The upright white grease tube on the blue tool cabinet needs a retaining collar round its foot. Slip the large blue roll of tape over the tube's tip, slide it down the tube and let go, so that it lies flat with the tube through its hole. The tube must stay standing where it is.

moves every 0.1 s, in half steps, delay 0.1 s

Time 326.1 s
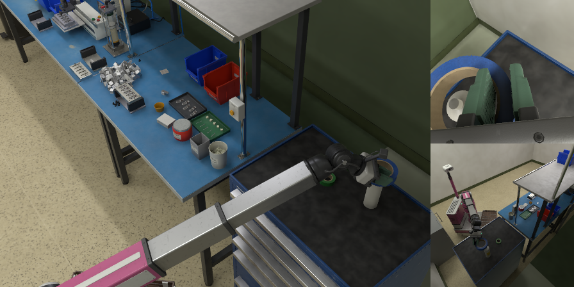C545 R632816514586550492491500400020e567800511

R507514526
hold
R498500504
hold
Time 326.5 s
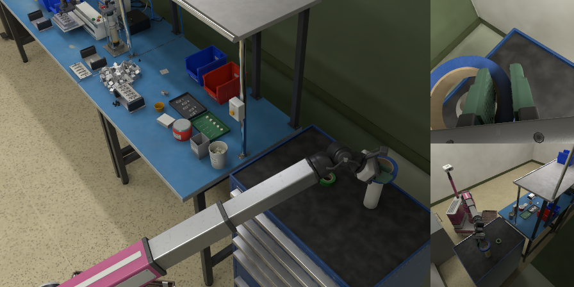C545 R633818517587549492491500400020e568802514

hold
R498508504
R498520508
R496530508
R496536504
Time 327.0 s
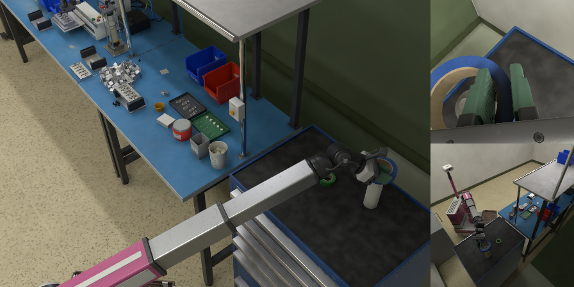C545 R633821518587550492491500400020e568806515

R496542502
R498548502
R498562502
R498576500
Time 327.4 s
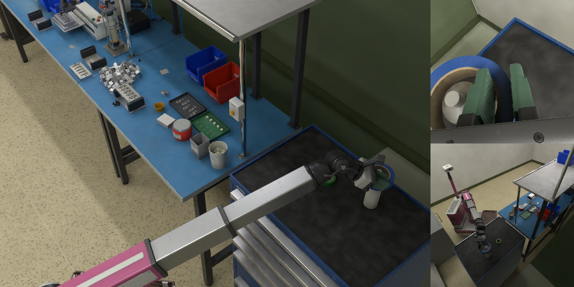C545 R633832519587549492491500400020e568816515

R498586500
R498586502
R496582502500500502500
R496574500
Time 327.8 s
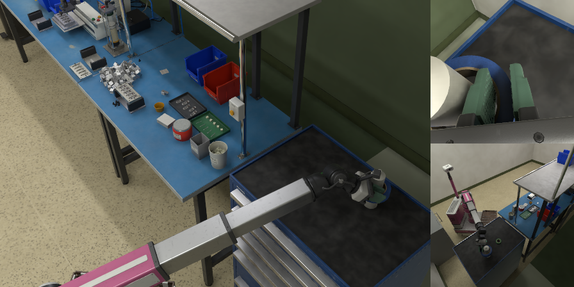C545 R633851519587549492491500400020e567833515

R498562500
R498548500
R498534500
R498522500
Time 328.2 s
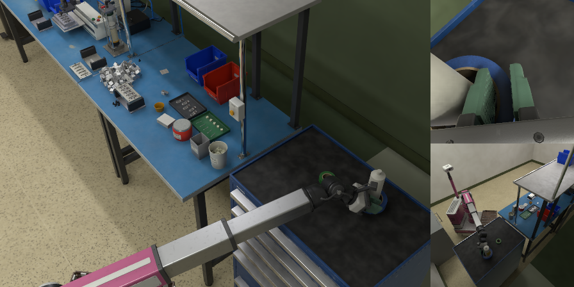C545 R633864518586550492491500400020e567844515

R498508500
hold
hold
R498496502500500500510
R498496502500500500505
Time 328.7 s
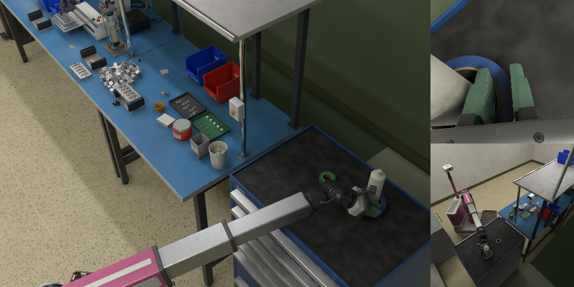C545 R633866518586550492491500400020e567845515

hold
hold
R494492500
R488484500
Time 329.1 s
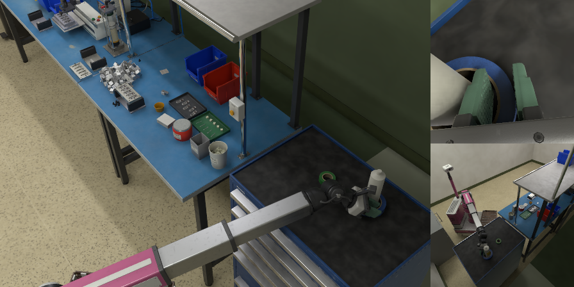C545 R633866518586550492491500400025e567845515

R476472501
R460460503
R442446504
R426434504
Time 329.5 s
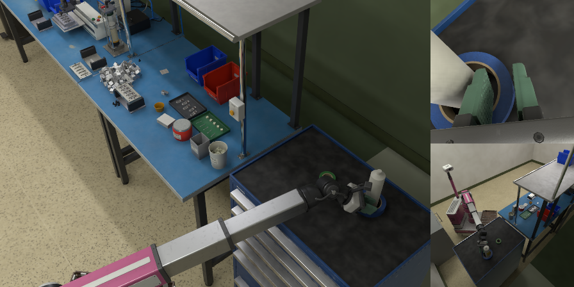C545 R625858519586550492491500400025e559838515

R416428504
R412426504
R420436504500500498540
R434450506500500500540
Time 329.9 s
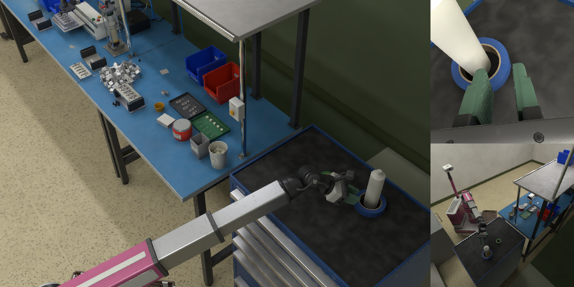C545 R608844519586550492491500400025e543826515

R456466505500500500540
R478484505500500500540
R494494502500500500529
hold
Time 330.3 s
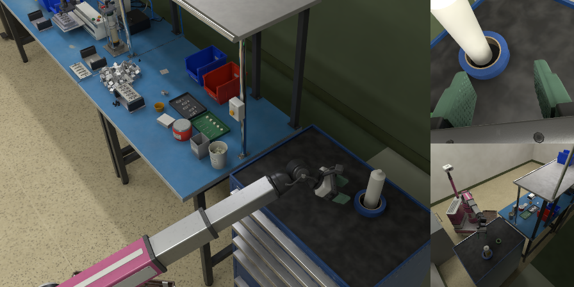C545 R602840520586550492491500400091e537823515

hold
hold
hold
hold
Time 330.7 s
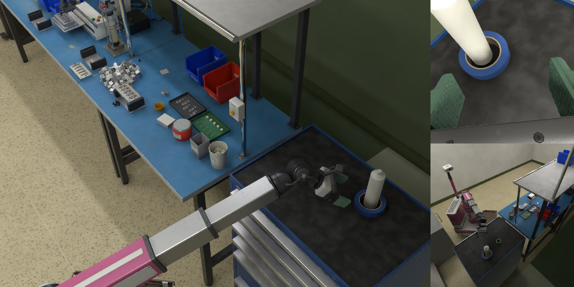C545 R602840520586550492491500400094e537823515

hold
hold
hold
hold
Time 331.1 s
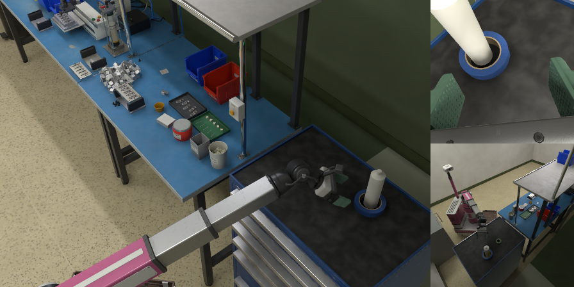C545 R602840520586550492491500400094e537823515

done
